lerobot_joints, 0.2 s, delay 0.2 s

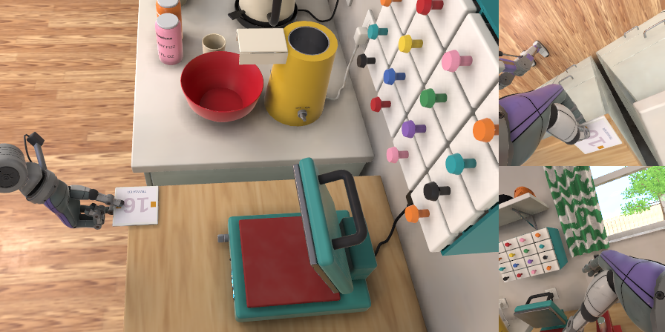R joints 110 36 -61 141 -144 87 -56, 436 35 377, 41 74 -53, 90 -27 33, 96, tips 15 -12 123, 21 106 124, 4 106 125, -13 107 122. L joints -21 18 57 125 -108 73 -23, 265 462 6, 97 0 -25, 24 21 95, 0, tips 15 -38 125, 16 -56 126, 6 -43 74, -10 -40 66. Torso joints 461. Camera 432 19 838, 12 53 -84, 99 -10 8
{"right_j1.pos": 110.3, "right_j2.pos": 36.0, "right_j3.pos": -60.7, "right_j4.pos": 141.4, "right_j5.pos": -143.8, "right_j6.pos": 86.9, "right_j7.pos": -56.3, "right_grip.pos": 100, "right_thumb_x.pos": 14.9, "right_thumb_y.pos": -12.0, "right_thumb_z.pos": 123.1, "right_index_x.pos": 21.1, "right_index_y.pos": 105.6, "right_index_z.pos": 124.2, "right_middle_x.pos": 3.9, "right_middle_y.pos": 106.3, "right_middle_z.pos": 125.3, "right_ring_x.pos": -12.6, "right_ring_y.pos": 106.7, "right_ring_z.pos": 121.6, "left_j1.pos": -21.4, "left_j2.pos": 17.5, "left_j3.pos": 57.0, "left_j4.pos": 125.1, "left_j5.pos": -108.1, "left_j6.pos": 73.1, "left_j7.pos": -23.4, "left_grip.pos": 0, "left_thumb_x.pos": 15.0, "left_thumb_y.pos": -37.9, "left_thumb_z.pos": 124.6, "left_index_x.pos": 16.0, "left_index_y.pos": -56.4, "left_index_z.pos": 125.9, "left_middle_x.pos": 6.4, "left_middle_y.pos": -43.5, "left_middle_z.pos": 74.2, "left_ring_x.pos": -9.9, "left_ring_y.pos": -40.2, "left_ring_z.pos": 65.8, "t1.pos": 461.1}

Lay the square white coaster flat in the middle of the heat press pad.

{"right_j1.pos": 110.3, "right_j2.pos": 36.0, "right_j3.pos": -60.7, "right_j4.pos": 141.4, "right_j5.pos": -143.8, "right_j6.pos": 86.9, "right_j7.pos": -56.3, "right_grip.pos": 100, "right_thumb_x.pos": 14.9, "right_thumb_y.pos": -12.0, "right_thumb_z.pos": 123.1, "right_index_x.pos": 21.1, "right_index_y.pos": 105.6, "right_index_z.pos": 124.3, "right_middle_x.pos": 3.9, "right_middle_y.pos": 106.3, "right_middle_z.pos": 125.3, "right_ring_x.pos": -12.6, "right_ring_y.pos": 106.7, "right_ring_z.pos": 121.6, "left_j1.pos": -21.9, "left_j2.pos": 18.6, "left_j3.pos": 58.5, "left_j4.pos": 126.8, "left_j5.pos": -107.1, "left_j6.pos": 74.4, "left_j7.pos": -21.3, "left_grip.pos": 0, "left_thumb_x.pos": 19.9, "left_thumb_y.pos": -71.4, "left_thumb_z.pos": 107.9, "left_index_x.pos": 23.0, "left_index_y.pos": -24.3, "left_index_z.pos": 108.3, "left_middle_x.pos": 6.4, "left_middle_y.pos": -43.5, "left_middle_z.pos": 71.1, "left_ring_x.pos": -9.9, "left_ring_y.pos": -40.2, "left_ring_z.pos": 62.8, "t1.pos": 461.1}
